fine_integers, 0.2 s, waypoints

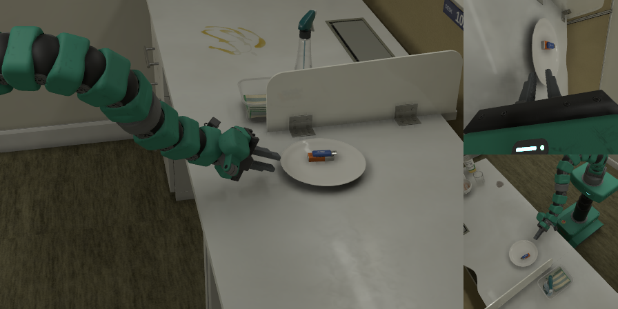R 757 137 802, 87 17 -45, 45 9 89, 20. Camera 412 -1274 1778, 15 82 -55, 98 -18 -1
75661,13670,80207,14182,17196,10539,2000

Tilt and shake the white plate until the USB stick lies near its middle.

76106,13807,79764,14185,17198,10540,2000
